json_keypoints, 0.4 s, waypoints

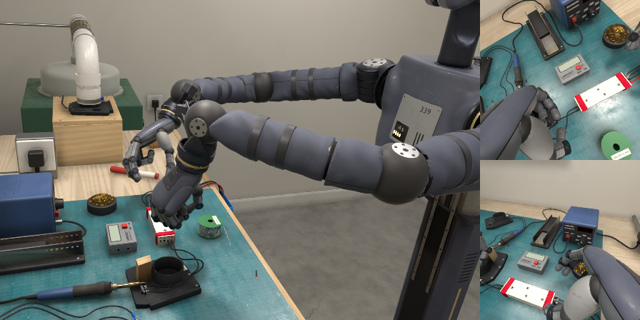R 691 -147 99, -1 59 -81, 100 1 0, 55, tips 15 12 124, 24 81 126, 7 81 125, -10 41 66, -21 40 59. L 663 32 87, -41 -21 -89, -91 0 42, 6, tips 17 -32 106, 18 -62 108, 7 -44 74, -10 -40 66, -21 -39 60. Camera 860 745 533, -36 -85 -39, -93 35 9
{"right": {"points": [691.9, -217.6, 196.3, 653.5, -147.8, 99.1, 728.1, -146.7, 99.1], "thumb": [14.7, 11.7, 123.9], "index": [24.2, 81.2, 125.5], "middle": [6.6, 81.3, 125.0], "ring": [-9.6, 40.5, 65.7], "little": [-21.1, 39.5, 59.0]}, "left": {"points": [712.4, 56.7, 193.3, 651.3, 31.5, 92.3, 674.5, 31.6, 81.5], "thumb": [17.4, -32.2, 106.5], "index": [17.8, -61.9, 108.2], "middle": [6.7, -43.7, 74.4], "ring": [-9.9, -40.2, 66.3], "little": [-21.4, -39.2, 59.9]}}

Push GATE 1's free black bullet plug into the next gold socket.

{"done": true}
